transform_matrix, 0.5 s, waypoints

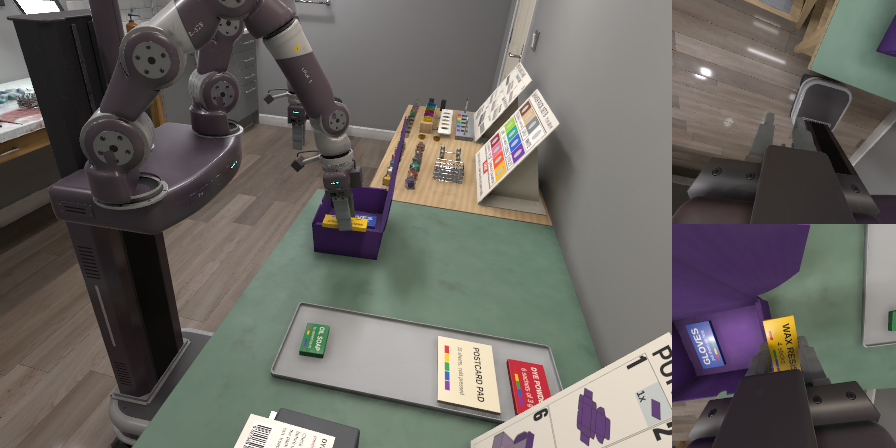R 450 -30 115, 21 0 -98, 3 -100 1, 39. L 232 365 125, 0 0 -100, 8 -100 0, 28. Base. Camera 563 -820 574, -15 85 -51, 98 20 5
right matrix: 0.977 0.031 0.212 0.450 0.032 -0.999 -0.003 -0.030 0.212 0.010 -0.977 0.115; gripper: 0.039
left matrix: 0.997 0.081 0.000 0.232 0.081 -0.997 -0.003 0.365 -0.001 0.003 -1.000 0.125; gripper: 0.028
base: 0.000 0.000 0.000

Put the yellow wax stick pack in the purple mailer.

right matrix: 0.976 0.034 0.213 0.450 0.033 -0.999 0.006 0.065 0.213 0.001 -0.977 0.105; gripper: 0.000
left matrix: 0.997 0.083 0.002 0.232 0.083 -0.997 -0.002 0.365 0.002 0.002 -1.000 0.125
